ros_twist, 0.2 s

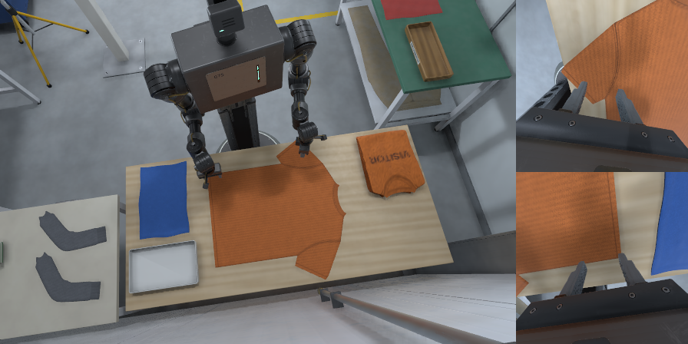R 276 -233 160, 0 0 -100, -14 -99 0, 58. L 287 242 145, 0 -1 -100, 88 -47 0, 53. Base. Camera 807 -106 1590, -32 6 -95, 32 95 -5

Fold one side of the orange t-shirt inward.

right_twist: {linear: {x: -0.099, y: -0.015, z: -0.013}, angular: {x: 0.01, y: 0.00, z: -0.07}}
right_gripper: {position: 0.054}
left_twist: {linear: {x: -0.108, y: 0.014, z: 0.013}, angular: {x: 0.02, y: 0.03, z: 0.46}}
left_gripper: {position: 0.051}
cmd_vel: {linear: {x: 0.000, y: 0.000}, angular: {z: 0.00}}
